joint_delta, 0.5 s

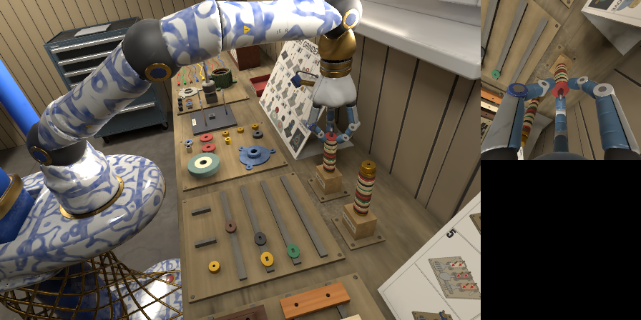R joints 25 55 39 49 -31 84 -3, 660 -97 154, 0 1 -100, 99 11 0, 25, tips 0 -19 146, 17 11 146, -20 11 146. Torso joints 517. Base. Camera 393 -598 532, 8 79 -61, 97 -21 -14

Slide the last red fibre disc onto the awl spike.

R506485502511505505500503t500497500i501501500m498501500
